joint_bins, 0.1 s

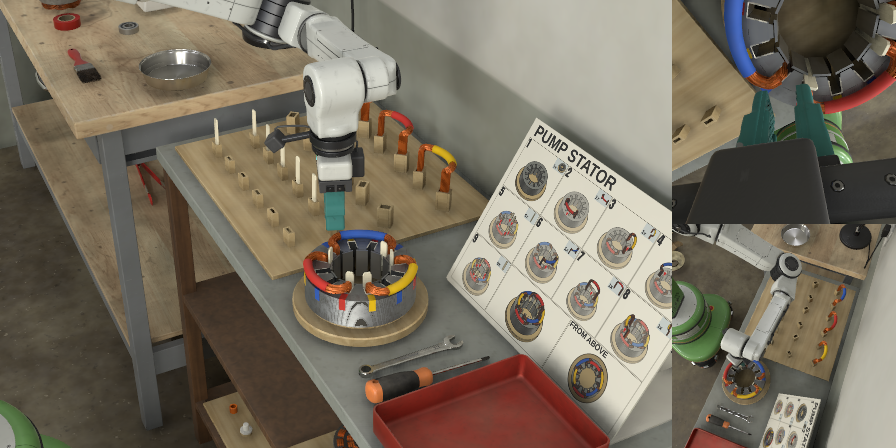R joints -4 65 92 105 -65 -94 -72, 578 -335 141, 1 0 -100, -48 -88 0, 21. Torso joints 535. Base. Camera -132 -1470 1007, 44 71 -55, 84 -54 -1

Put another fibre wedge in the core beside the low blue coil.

109 131 138 142 128 132 147 57 130 128 128 128
